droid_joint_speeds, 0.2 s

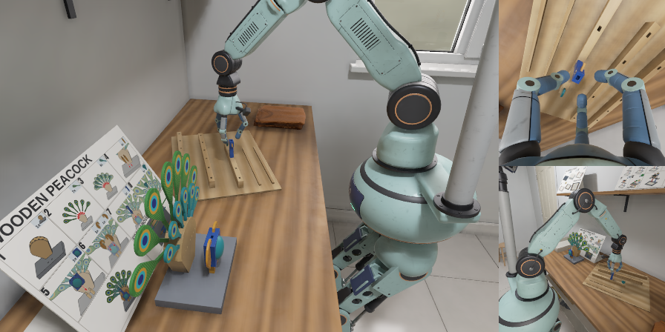R joints 17 32 97 4 44 -40, 484 -152 120, -1 1 -100, 94 34 0, 44, tips 0 -30 147, 26 15 147, -26 15 147. Torso joints 283. Base. Camera 312 805 595, 9 -85 -52, -99 -11 2

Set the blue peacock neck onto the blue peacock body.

[0.00, 0.02, 0.01, 0.00, -0.03, 0.00, 0.70, 0.000, 0.012, 0.000, -0.010, -0.008, 0.000, 0.012, -0.007, 0.000, 0.000, 0.000, 0.000, 0.00]
